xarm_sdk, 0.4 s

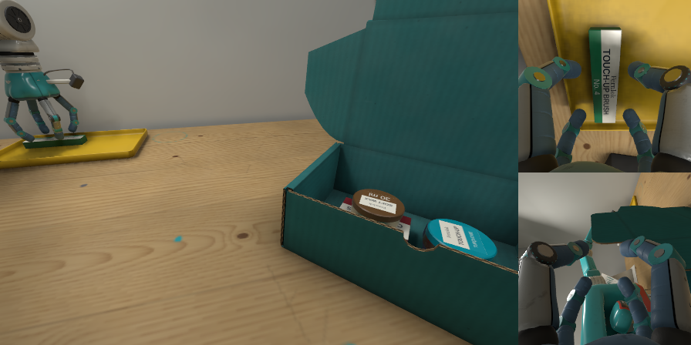R 475 -172 289, 4 99 -10, -74 -4 -68, 46, tips 0 -30 123, 29 0 124, 0 30 123, -29 0 123. L 321 719 37, -1 0 -100, 0 -100 0, 64, tips 0 39 123, 39 0 123, 0 -39 123, -39 0 123. Base. Head 32 29. Camera 155 49 200, 74 47 -48, 53 -85 0
right.set_servo_cartesian([475.0, -172.3, 289.4, -98.7, 46.9, -8.9])
right.set_gripper_position(308)
right.move_thumb(0.0, -29.5, 122.8)
right.move_index(29.0, 0.0, 123.6)
right.move_middle(0.0, 29.6, 122.9)
right.move_ring(-29.1, 0.0, 123.0)
left.set_servo_cartesian([321.1, 719.3, 36.7, -179.8, 0.3, 0.2])
left.set_gripper_position(433)
left.move_thumb(0.0, 38.5, 123.0)
left.move_index(38.8, 0.0, 123.2)
left.move_middle(0.0, -39.1, 123.1)
left.move_ring(-38.8, 0.0, 123.1)
base.move(0.0, 0.0, 0.0)
head.move(32.2, 28.5)

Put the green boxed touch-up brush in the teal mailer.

right.set_servo_cartesian([474.9, -172.4, 289.5, -98.7, 46.9, -8.9])
right.set_gripper_position(310)
right.move_thumb(0.0, -29.4, 122.8)
right.move_index(28.9, 0.0, 123.6)
right.move_middle(0.0, 29.5, 123.0)
right.move_ring(-29.4, 0.0, 123.1)
left.set_servo_cartesian([321.6, 719.4, 19.7, -179.8, 0.3, 0.2])
left.set_gripper_position(338)
left.move_thumb(0.0, 30.9, 123.1)
left.move_index(31.3, 0.0, 123.3)
left.move_middle(0.0, -31.6, 123.1)
left.move_ring(-31.3, 0.0, 123.1)
base.move(0.1, 0.0, 0.0)
